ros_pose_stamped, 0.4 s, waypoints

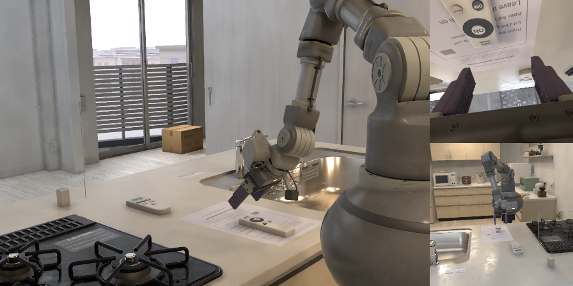R 493 -135 77, 67 -1 -74, 1 100 -1, 78. Camera -293 851 461, 66 -73 -19, -74 -67 -2
pose: {position: {x: 0.4928, y: -0.1346, z: 0.0773}, orientation: {x: 0.003, y: 0.933, z: -0.004, w: 0.359}}
gripper: {position: 0.0782}

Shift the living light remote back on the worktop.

pose: {position: {x: 0.4142, y: -0.1528, z: 0.0643}, orientation: {x: 0.005, y: 0.935, z: -0.002, w: 0.355}}
